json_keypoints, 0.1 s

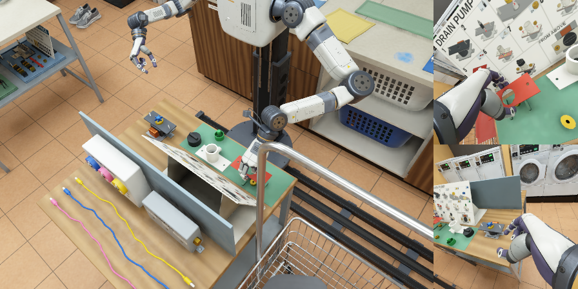R 432 -270 188, 0 74 -67, 100 0 1, 21, tips 15 22 124, 15 72 125, 6 43 75, -10 40 67, -21 39 60. L 533 364 92, 2 0 -100, -100 0 -2, 54, tips 15 -13 125, 23 -82 126, 6 -82 125, -10 -41 58, -21 -41 53. Base. Camera 1075 786 1146, -41 -45 -79, -65 75 -8
{"right": {"points": [431.9, -358.6, 267.9, 411.8, -269.5, 187.4, 453.0, -269.5, 187.6], "thumb": [15.1, 21.6, 124.0], "index": [15.4, 72.4, 124.9], "middle": [6.2, 43.4, 74.5], "ring": [-9.8, 40.2, 66.6], "little": [-21.5, 39.1, 59.9]}, "left": {"points": [530.5, 364.0, 212.0, 496.6, 363.8, 91.2, 570.1, 363.9, 92.9], "thumb": [15.2, -13.1, 124.6], "index": [23.3, -81.6, 125.7], "middle": [6.1, -81.7, 125.4], "ring": [-10.0, -41.1, 57.5], "little": [-21.4, -40.5, 52.5]}, "base": [0.0, 0.0, 0.000]}

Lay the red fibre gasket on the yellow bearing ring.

{"right": {"points": [432.3, -359.0, 267.6, 412.0, -269.9, 187.2, 453.6, -270.0, 187.4], "thumb": [15.2, 21.3, 124.0], "index": [15.2, 72.6, 124.9], "middle": [6.1, 43.6, 74.0], "ring": [-9.9, 40.4, 66.1], "little": [-21.3, 39.1, 60.0]}, "left": {"points": [533.5, 306.8, 236.0, 506.6, 306.6, 115.4, 565.3, 306.6, 116.6], "thumb": [16.0, -25.1, 123.5], "index": [22.8, -75.2, 125.4], "middle": [6.0, -75.3, 124.4], "ring": [-10.5, -41.4, 56.8], "little": [-21.4, -41.5, 51.5]}}
